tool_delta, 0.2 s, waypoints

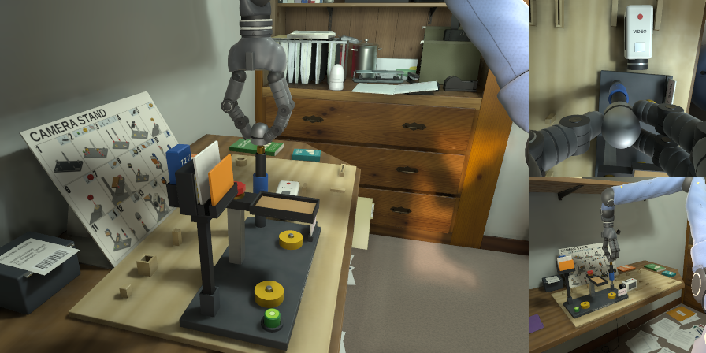R -11 214 748, 3 100 0, 97 -3 -25, 25, tips 0 -24 176, 15 23 178, -15 24 178. Base. Camera 461, 0 39 92, 100 0 0

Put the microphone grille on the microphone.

R498501503500501500486t500518494i500486495m500487496 B500500500
